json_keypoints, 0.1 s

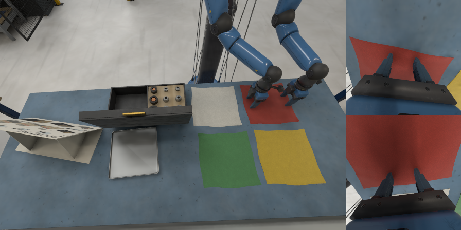R 456 88 18, 0 0 -100, 100 -3 0, 56. L 463 284 18, 0 0 -100, 100 -3 0, 55. Base. Camera 896 -363 788, -46 0 -89, 8 100 -4
{"right": {"points": [456.3, 87.8, 137.9, 418.2, 89.1, 18.0, 494.2, 86.6, 17.8]}, "left": {"points": [463.0, 283.5, 138.2, 500.2, 282.6, 18.1, 425.3, 285.1, 18.3]}, "base": [0.0, 0.0, 0.000]}

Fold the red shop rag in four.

{"right": {"points": [456.2, 87.7, 132.6, 418.3, 89.2, 12.6, 494.3, 86.6, 12.6]}, "left": {"points": [462.9, 283.6, 132.9, 500.3, 282.6, 12.9, 425.4, 285.1, 12.9]}}
